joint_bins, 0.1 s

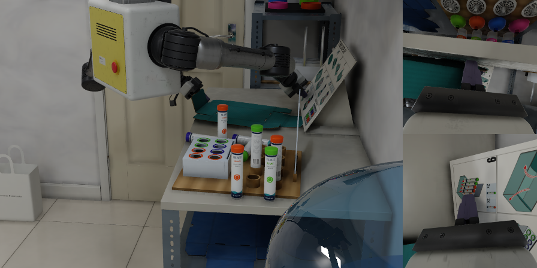R joints 79 0 -104 51 39 -45 10, 750 35 921, 76 8 -65, 63 -37 69, 0. L joints -3 52 -16 123 67 -47 156, 420 252 887, 48 -62 -62, 79 61 0, 0. Torso joints 359. Base. Camera -743 -1606 1528, 49 80 -34, 85 -53 0

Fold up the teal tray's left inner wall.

128 128 128 128 128 128 128 14 128 128 128 128 128 128 128 0 128 128 128 128
